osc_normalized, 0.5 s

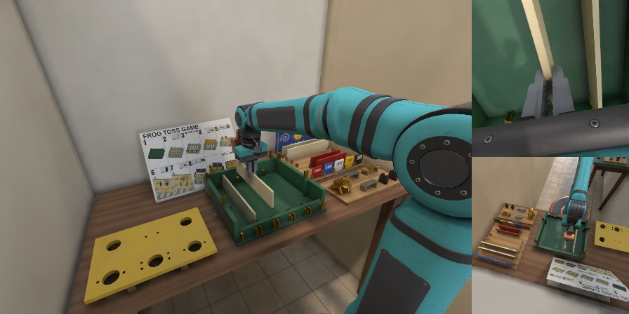R 562 -7 932, 0 -1 -100, 2 100 -1, 7. Base. Camera -73 333 1354, 83 -36 -43, -43 -90 -6

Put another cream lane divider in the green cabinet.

[-0.002, -0.004, -0.066, 0.000, 0.000, 0.000, 1.00, 0.000, 0.000, 0.000]
